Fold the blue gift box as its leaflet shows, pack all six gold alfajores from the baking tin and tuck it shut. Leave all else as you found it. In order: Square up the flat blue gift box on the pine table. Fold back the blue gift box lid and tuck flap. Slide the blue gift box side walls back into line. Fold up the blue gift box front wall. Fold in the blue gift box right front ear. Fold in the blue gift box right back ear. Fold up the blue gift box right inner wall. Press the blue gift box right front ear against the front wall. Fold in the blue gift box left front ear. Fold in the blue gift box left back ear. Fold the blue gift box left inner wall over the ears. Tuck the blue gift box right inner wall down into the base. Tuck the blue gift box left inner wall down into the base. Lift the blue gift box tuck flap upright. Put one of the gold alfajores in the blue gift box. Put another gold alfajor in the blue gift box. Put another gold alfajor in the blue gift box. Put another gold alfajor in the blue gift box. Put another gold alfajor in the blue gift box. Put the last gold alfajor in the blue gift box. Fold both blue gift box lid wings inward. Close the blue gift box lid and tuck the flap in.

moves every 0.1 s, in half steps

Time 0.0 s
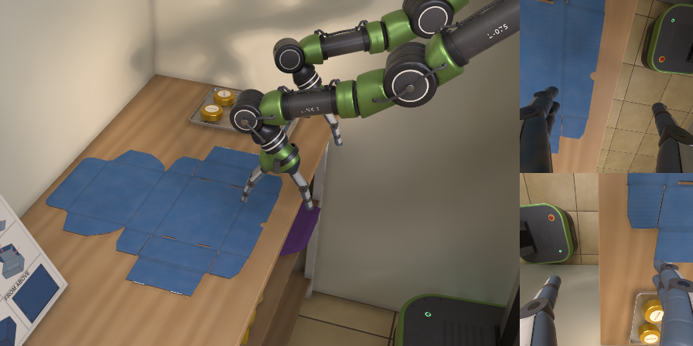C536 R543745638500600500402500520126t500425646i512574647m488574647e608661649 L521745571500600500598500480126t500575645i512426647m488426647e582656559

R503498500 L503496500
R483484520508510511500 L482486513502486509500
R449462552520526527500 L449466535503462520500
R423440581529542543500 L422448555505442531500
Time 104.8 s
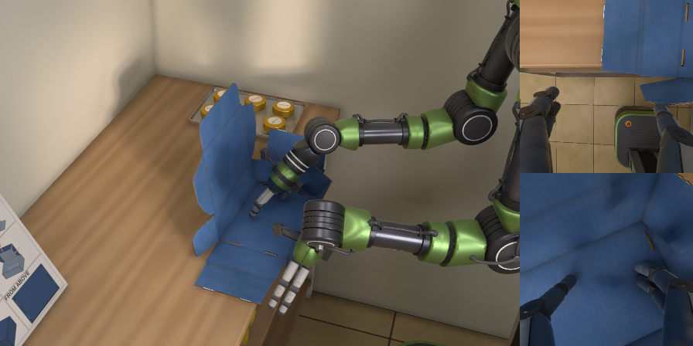C536 R516764593469591528563498577083t500448646i512548647m488550646e631704601 L527753512470595501537510593126t500578644i512427646m488427647e624706498

Rt500502500m500499501 Lt500502499
Rt500502500 L504500499495496504500t500500499
Rm500499500 Lt500496501
Rm500499500 Lt500495502
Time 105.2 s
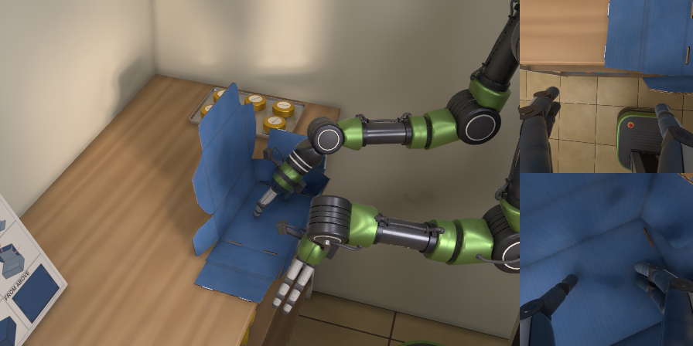C536 R518764592469591528563498578081t500451646i512548647m488549647e631703601 L528752511468595498534514593126t500578644i512427646m488427647e626706498

L500500500
R501498502m500499500 L504500509
R501492502 L511506534
R502490506 L516512563500498500500
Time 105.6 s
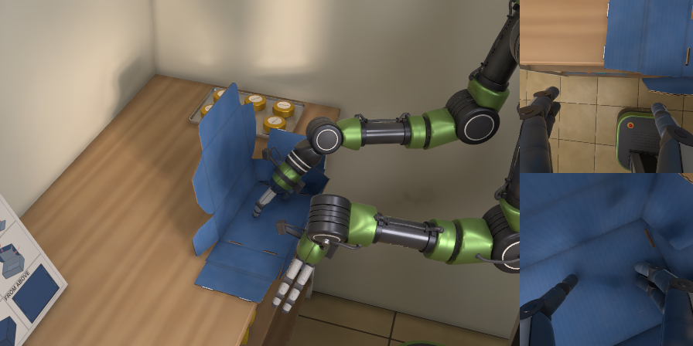C536 R517764592469591528563497578080t500451646i512548647m488549647e631703601 L528753513468595497534514593126t500574645i512427646m488427647e627706498

R508494514503502498500 L522516581500496500500
R514504522504504495500 L523516585
R513514518 L522516581501496502500
R508520511 L519514566
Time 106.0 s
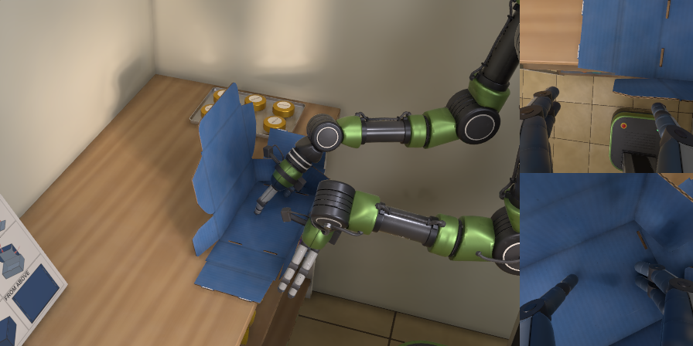C536 R519764595471591530564495577080t500451646i512548647m488548647e632703601 L532756527468595496532515594126t500574645i512427646m488427647e629706496

R504524502 L511508542
R503526500 L498500524
L479490515
Rt500499500m500498501 L462484516
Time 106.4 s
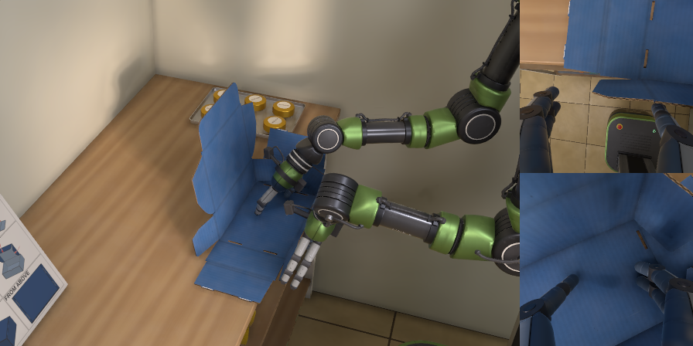C536 R519764595470591530564496577080t500452645i512548647m488550646e631703601 L532756532467594496531514594126t500574645i512427646m488427647e628706496

R505526504m500497501 L453482517
Rm500496501 L451484518
Rt500498500 L454488519
Rt500497501m500495501 L462492516
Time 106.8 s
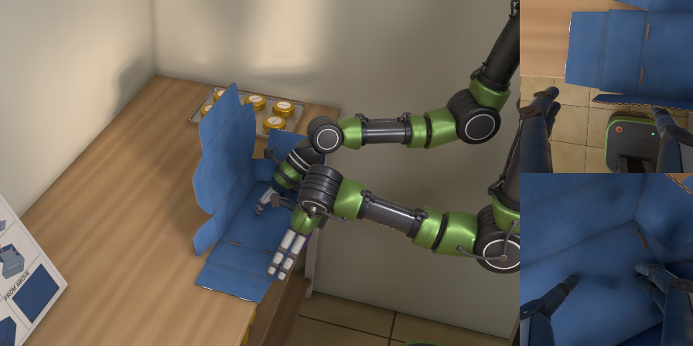C536 R519765595471591530564495577080t500452645i512548647m488550646e631703601 L525753535468595496531514594126t500574645i512427646m488427647e620706498

L473494510
Rm500495502 L483496507
Lt500503499
L501498502
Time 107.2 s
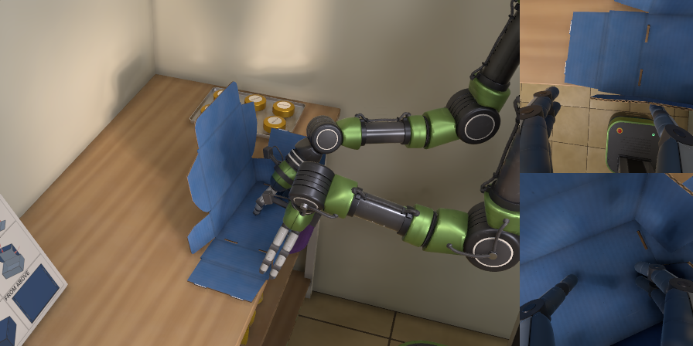C536 R518764595470591530565496576081t500450646i512548647m488549646e631703601 L522753536468595496532515593126t500572646i512427646m488427647e616706499

L518500497t500504499
Rm500496502 L532504486
L541512472497498502500
L535514457492498503500t500499500
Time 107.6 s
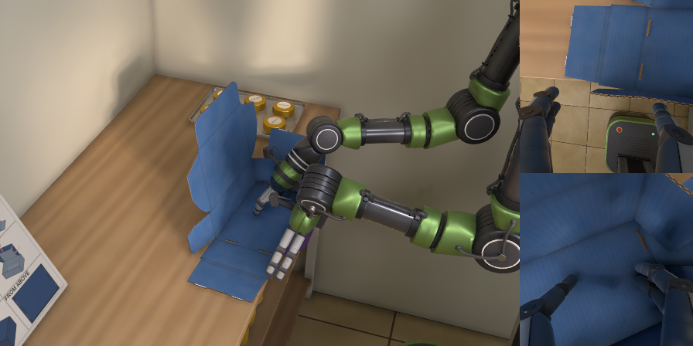C536 R518764595471591530565495576081t500450646i512548647m488548646e631703601 L526754534467594496531515594126t500576645i512427646m488427647e621706498

Rt500500501m500496502 L523518441489498506500
L509522431485498506500
Rt500501500 L499524431485500506500
L488524440488500504500
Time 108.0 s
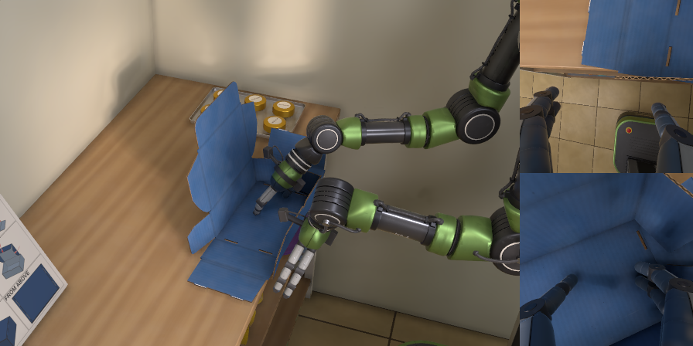C536 R518764595471591531565495576081t500450646i512548647m488548647e631703601 L528757523464593489530522593126t500574646i512427646m488427647e627706497

L477524452
L472522466496500501500
L479514481
Rm500495501
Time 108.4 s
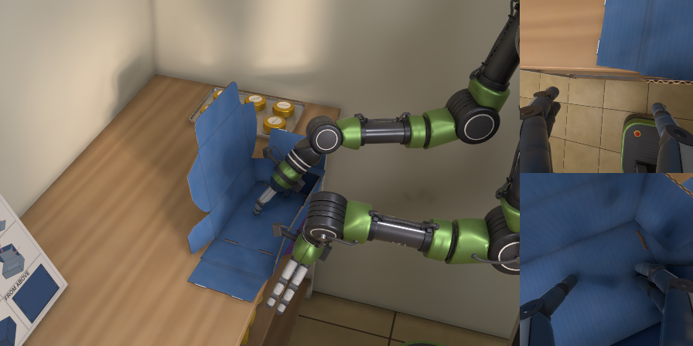C536 R518764595471591531565495576081t500450645i512548647m488549647e631703601 L525760516463592487530526592126t500574646i512427646m488427647e625706497

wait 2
L500500500
Rt500501501
Rt500502501 L493500500
R508530501 L477500502500504500500
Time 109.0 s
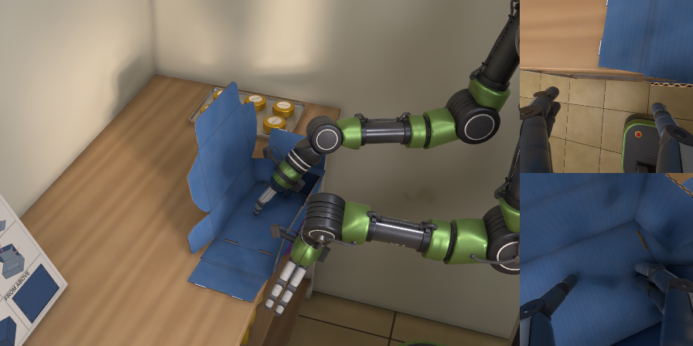C536 R518764595471591531565495576081t500450646i512548647m488549646e631703601 L524761516463592486530526592126t500574646i512427646m488427647e625706497

R508532501 L462500503500508497500
R508534501500498497500t500502500m500494502 L464500505
R508536501 L468502504
R510536503 L457502509500498493500
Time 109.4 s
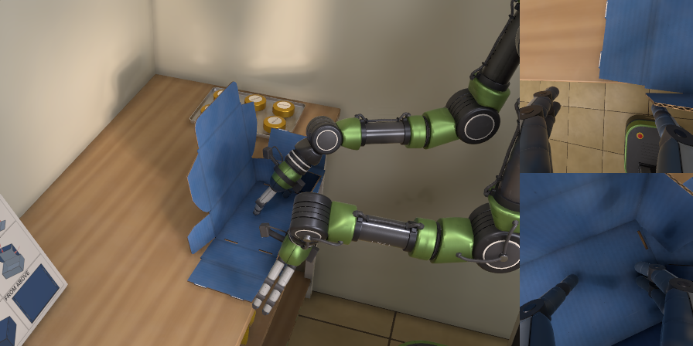C536 R518764595471590531565495576080t500452645i512548647m488550646e631703601 L518761516464592488534525591126t500574646i512427646m488427647e619706498

L439502518500496487500
Rm500492502 L427504536504494482500
L429506552506494478500
L443506567507494475500
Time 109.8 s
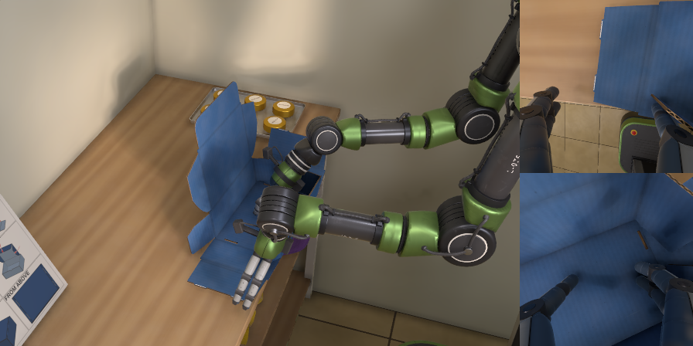C536 R518764595471590531565495576080t500452645i512548647m488550647e631703601 L507762522474596489533520592126t500574646i512427646m488427647e603704500

Rt500500501m500491501 L458506578504496472500
L480504587503500470500
L499504590500502470500
Rm500490501 L520502585497504472500
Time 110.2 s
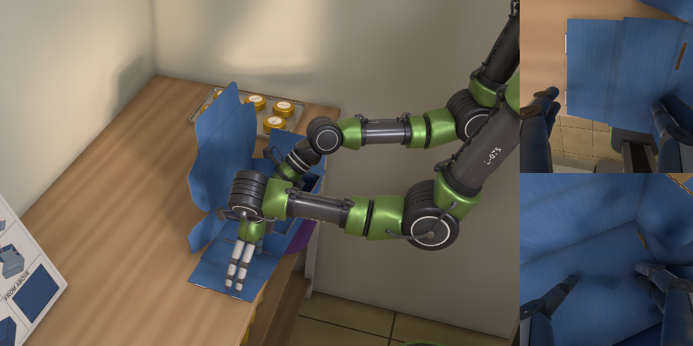C536 R518764595470590531565495576080t500451645i512548647m488549646e631703601 L505763536491599489536513593126t500573646i512427646m488427647e588700505

L536502575495506476500
L547502560494506482500
Rm500490502 L549504543496504488500t500502499
L545504527498502491500
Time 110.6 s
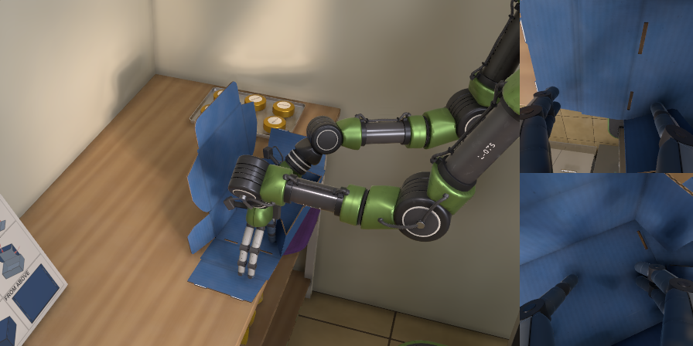C536 R518764595470590531565495576080t500451645i512548647m488549646e631703601 L512763546500599486539512591126t500574646i512427646m488427647e586698510

L535502514
Rm500489502 L520502507
hold
Lt500501500
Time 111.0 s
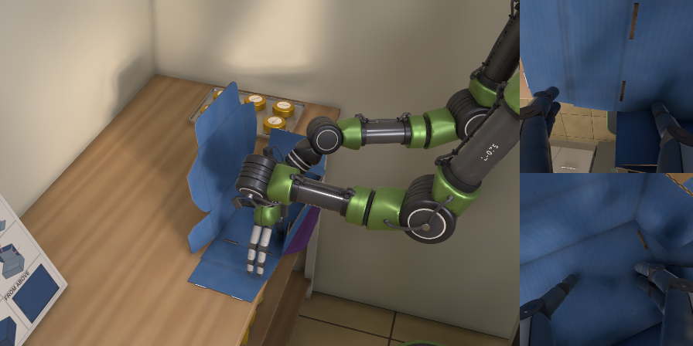C536 R518764595471590531565495576080t500451645i512548647m488549646e631703601 L516763547502599487540511591126t500575645i512427646m488427647e588700510

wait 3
Rm500488502
L496502501
L494502502
Lt500499500
L497502502
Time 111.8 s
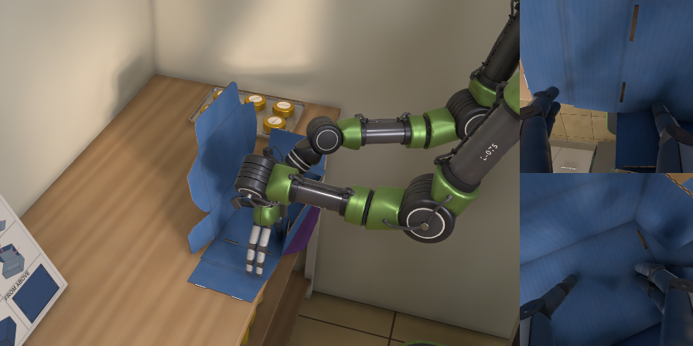C536 R518764595471590531565495576080t500451645i512548647m488549647e631703601 L516763547502599487540511591126t500575645i512427646m488427647e588699510

Rm500488501
hold
hold
Rm500487501 L465498479507500502500
L434492457514500505500
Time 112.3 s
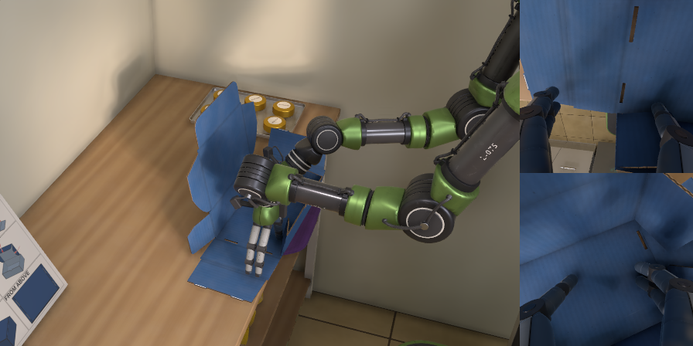C536 R518764595471590531565495576081t500450646i512548647m488549646e631703601 L515763547502599488540511591126t500574645i512427646m488427647e587699510

L426472433516498511500
Rt500502501 L443450423513496515500
L465422429506494515500
L474406445503492515500
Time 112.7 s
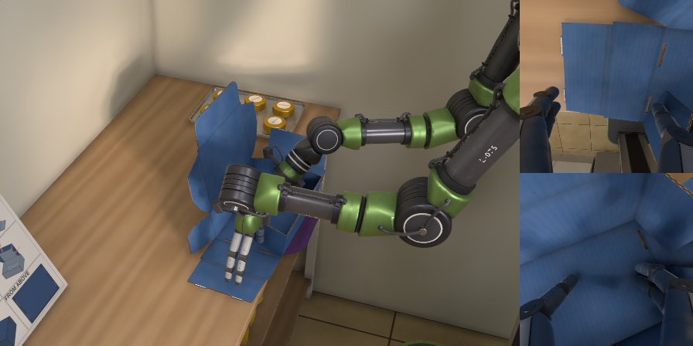C536 R518764595470590531565495576080t500451646i512548647m488549646e631703601 L504756535495600496537506593126t500574645i512427646m488427647e585699505

R510532503498498497500 L462414451500490517500
R510528503496498498500 L444438452495486521500
R510524503496498501500 L422468445490482527500
R508518501494498502500t500503500 L407490445488480531500
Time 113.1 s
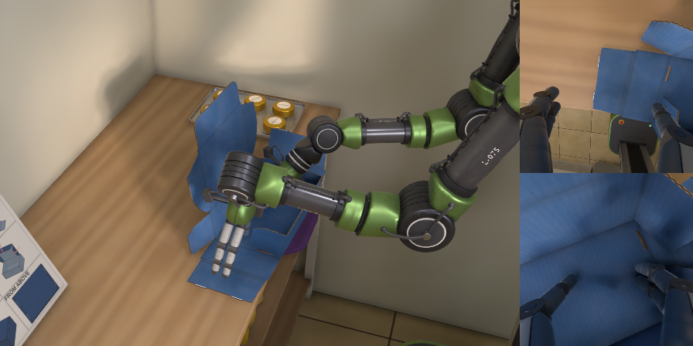C536 R518764595470591530565496576081t500450646i512548647m488548646e631703601 L495744526483598494529511595126t500574645i512427646m488427647e584699503

R508514501492498503500 L402512451487480532500
R507510500 L404530464487482532500
R507510500494500505500t500500499 L409552485488484531500
R504510499494500505500 L417566499490486530500
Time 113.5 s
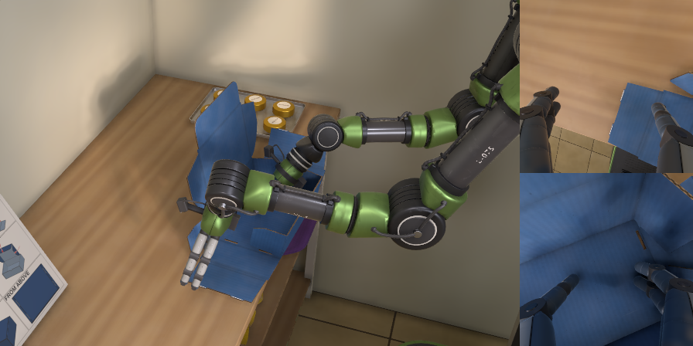C536 R519764596470591529564497577077t500452646i512548647m488546647e632704601 L478748519467593484516522596126t500574645i512427646m488427647e579697502

Rt500498500 L440572507493490525500
Rt500499500m500491501 L463566507496494518500
L490556503
Rm500492501 L506546498
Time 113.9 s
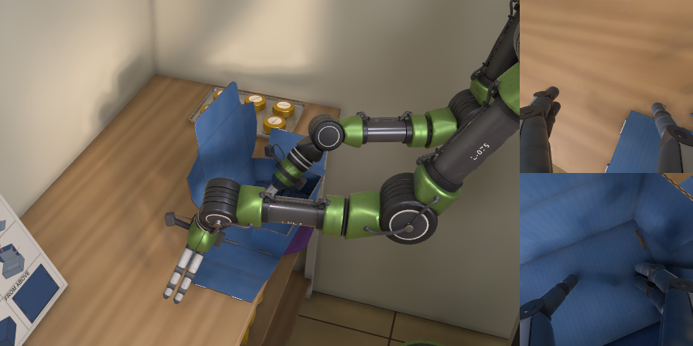C536 R519764596470591528564498577079t500451645i512548647m488546647e633704601 L470759520458588479508527596126t500574645i512427646m488427647e577695504

L520530493501498502500
L529514489500496500500
Rm500493501 L535510487499494498500
L535508484499494498500
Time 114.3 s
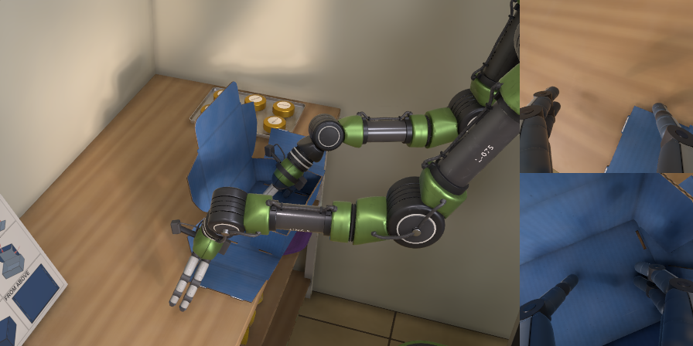C536 R519764596469591528564498577079t500451645i512548647m488546647e633704601 L473761518458588479506525597126t500575645i512427646m488427647e581697503

L535508484497492500500
Rm500494501 L537508483496492498500t500498501
R504512499 L537508483496492498500
L537508483496492498500
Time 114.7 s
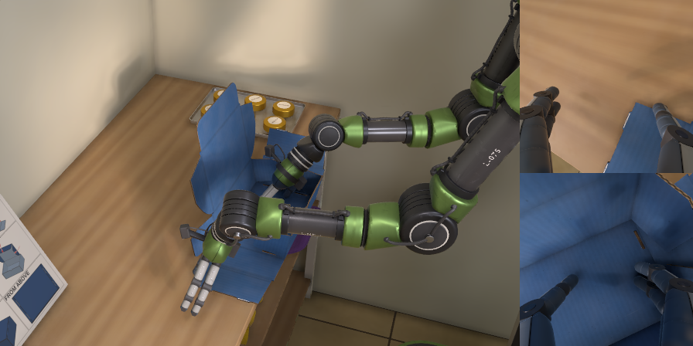C536 R519764596470591528564498576079t500451645i512548647m488546647e633704601 L478762515459588477501525597126t500576645i512427646m488427647e586700502

Rm500495501 L535508484496492498500t500497502
L534508485496492498500
L527508490t500496502
Rm500496501 L518508494
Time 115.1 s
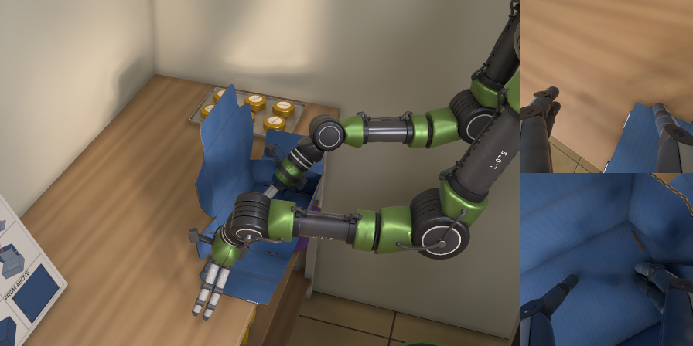C536 R519764596470591528564498576079t500451645i512548647m488546647e633704601 L483762513459588475495525597126t500576645i512427646m488427647e592701501

hold
Lt500496501
Rm500497501
hold
R503514500 L503504500t500495502
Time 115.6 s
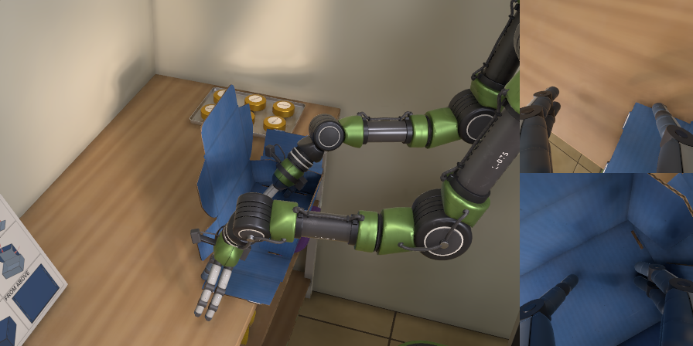C536 R519764596470591528565498576079t500451645i512548647m488547647e633704601 L483762513460588475495525597126t500575645i512427646m488427647e592702501

R503518500500498500500m500497501 L496496501
R503522500502498499500 L484490509496496488500
R503526500502498499500m500498501 L470484517498486474500
R503530500502500499500 L459482528502476459500
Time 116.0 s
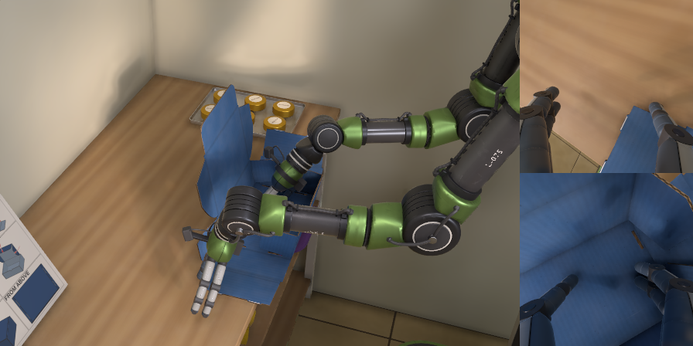C536 R519764595471591530564495577079t500452645i512548647m488548646e632703601 L481760514469591473493526596126t500571647i512427646m488427647e587700502

R503532500502500499500 L452480536505468446500t500502499
R504534502m500497502 L454482542507466442500t500503499
R505534504500500497500t500498501 L459486545510468446500
Rt500497501 L474494552511476457500t500502499
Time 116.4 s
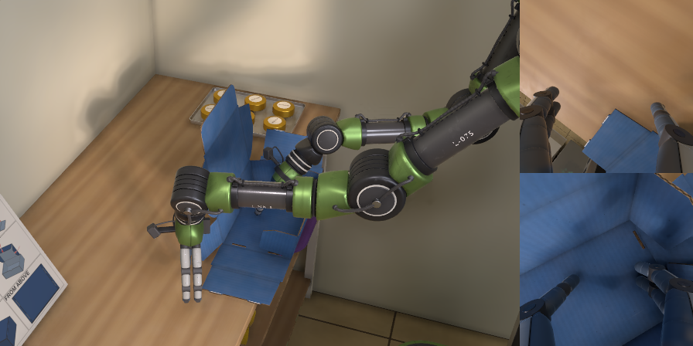C536 R518764595471591531564495576078t500453645i512548647m488550646e631703601 L474758521504597475483526595126t500574646i512427646m488427647e561684506

L492504560511488474500
Rt500495501m500495502 L512512563510498487500
Rm500494502 L525518564510504497500
Rt500494501 L533516548510506503500
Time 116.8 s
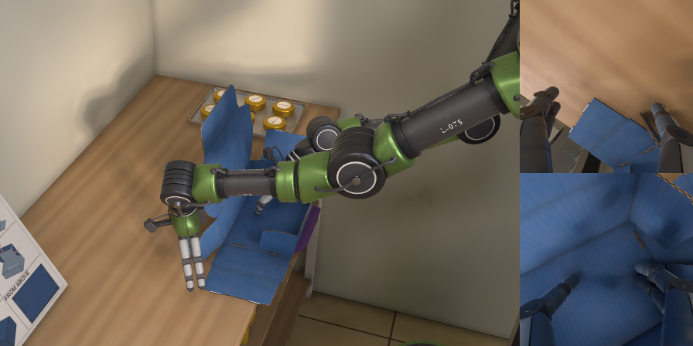C536 R518764595471591530564495576078t500453645i512548647m488549646e631703601 L476760531512597481483521596126t500574645i512427646m488427647e552675510

Rt500494501m500494502 L538514521508508504500
Rt500494501m500494502 L548510492504508502500
Rt500493501 L557504470501508502500
L568500467500510503500
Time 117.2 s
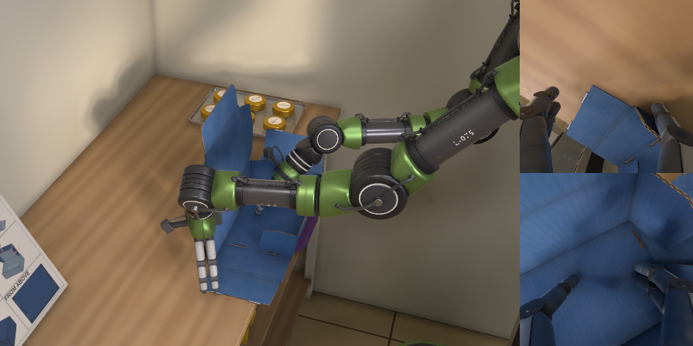C536 R519764595471591530564495576078t500453646i512548647m488549647e631703601 L484761530509598483487518597126t500574645i512427646m488427647e562685509

Rm500494501 L576498479500514507500
Rt500492500 L577500500505520516500
L573502521509528528500
L564506542514532539500
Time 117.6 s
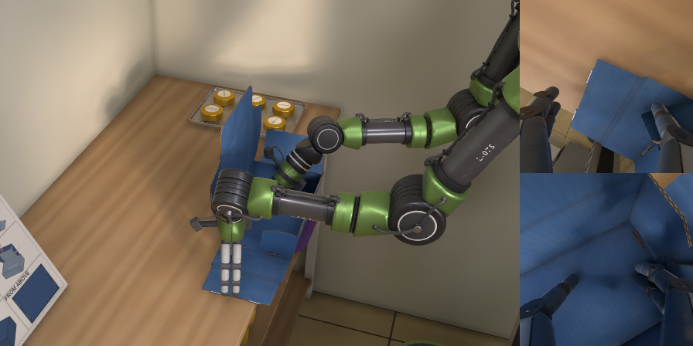C536 R519764595471591530564495577079t500452646i512548647m488548646e631703601 L497760530495599486497514599126t500574645i512427646m488427647e581697505

Rt500492500 L550508558519532546500
Rm500494502 L534510569518530551500
Rt500492500 L519510576514526557500t500501500
L503510578510520554500
